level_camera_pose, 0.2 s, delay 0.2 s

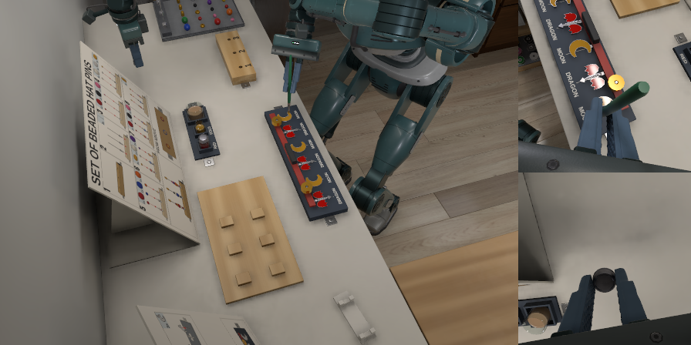R -341 724 975, -1 100 -1, -37 0 93, 24. L 53 739 863, -18 80 -58, -96 0 29, 7. Base. Camera 843, -2 78 63, 100 3 0
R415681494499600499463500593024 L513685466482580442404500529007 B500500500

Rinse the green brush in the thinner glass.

R415681494499600499463500593018 L512685462482580443404499529000
